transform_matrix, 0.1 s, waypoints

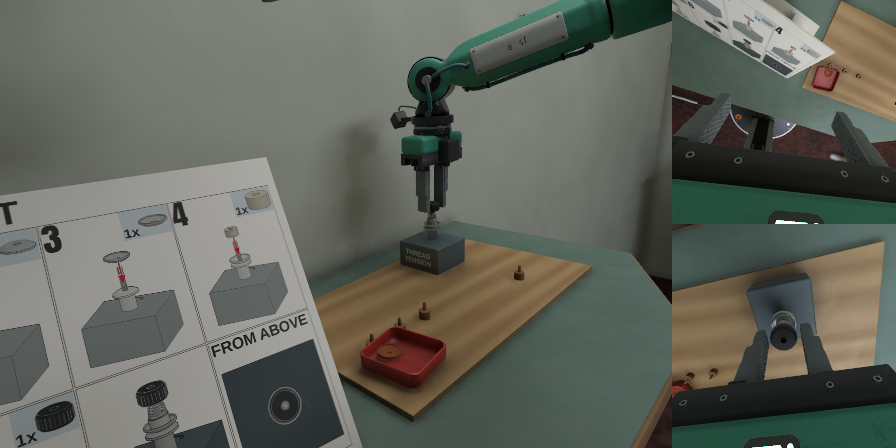R 603 -522 925, 1 0 -100, -21 -98 0, 35. L 558 -57 1216, 0 0 -100, 0 -100 0, 110. Base. Camera 268 191 1126, 59 -76 -28, -80 -60 -7
right matrix: 0.977 -0.213 0.010 0.603 -0.213 -0.977 0.002 -0.522 0.009 -0.004 -1.000 0.925; gripper: 0.035
left matrix: 1.000 0.001 -0.003 0.558 0.001 -1.000 0.002 -0.057 -0.003 -0.002 -1.000 1.216; gripper: 0.110
base: 0.000 0.000 0.000

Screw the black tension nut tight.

right matrix: 0.944 -0.330 0.009 0.603 -0.330 -0.944 0.002 -0.522 0.008 -0.005 -1.000 0.926; gripper: 0.000
left matrix: 1.000 0.002 -0.002 0.558 0.002 -1.000 0.001 -0.056 -0.002 -0.001 -1.000 1.216
